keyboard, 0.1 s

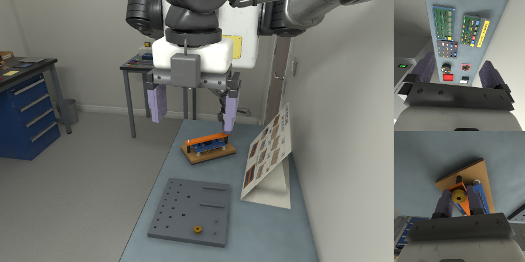R 152 672 1183, 0 100 0, 15 0 -99, 32. L -4 173 351, 0 100 0, 97 0 -24, 94. Base. Camera 779, 0 50 87, 100 0 0

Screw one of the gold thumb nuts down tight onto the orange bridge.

R> d1 q1 z9
